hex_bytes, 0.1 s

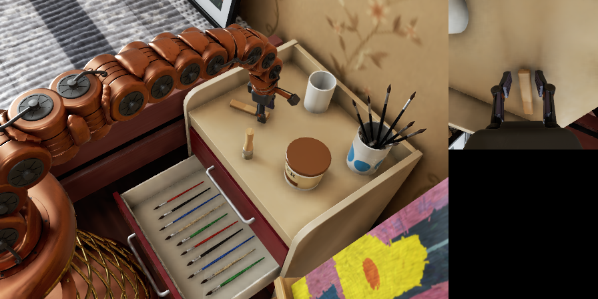R 139 1012 829, 13 99 9, -48 14 -86, 46. Camera 1369, 1 83 56, 100 -1 0

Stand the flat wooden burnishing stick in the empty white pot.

7FE80680E7F57ED7EBEFD
